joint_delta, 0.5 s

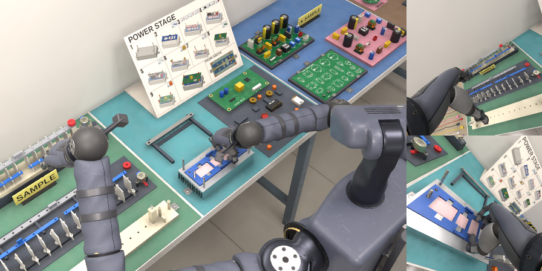R joints 62 24 -73 107 29 -97 68, 533 -57 43, 0 -13 -99, 100 1 -1, 21, tips 16 22 107, 17 71 107, 7 45 65, -10 41 58, -22 41 52. L joints 98 67 -59 94 74 -97 30, 539 420 353, 0 0 -100, -99 -17 0, 96, tips 15 12 123, 21 -106 124, 4 -106 125, -13 -107 122, -28 -104 102. Torso joints 629. Base. Camera -208 688 1333, 49 -44 -75, -65 -76 1

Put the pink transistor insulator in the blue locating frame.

R500499500499501500499507t500494500i500505500m500500500r500500500l501499501 L500500500500500500500500 B500500500
